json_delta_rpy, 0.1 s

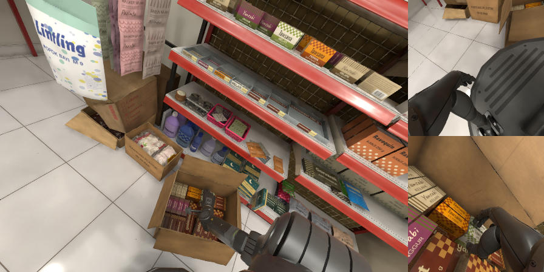R 292 -535 154, 6 -34 -94, 56 -77 31, 48, tips 15 16 124, 24 81 126, 6 78 125, -10 40 66, -21 39 59. L 170 131 304, -35 -13 -93, -91 29 31, 96, tips 15 12 123, 21 -106 124, 4 -106 125, -13 -107 122, -28 -104 102. Base. Head -48 29. Camera 284 -68 1051, 30 -65 -69, -66 -67 34

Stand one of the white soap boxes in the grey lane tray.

{"right": {"position": {"x": -2.5, "y": 2.9, "z": -0.5}, "grip": 0.48, "index": {"index_x": 0.1, "index_y": -1.2, "index_z": -0.9}}}
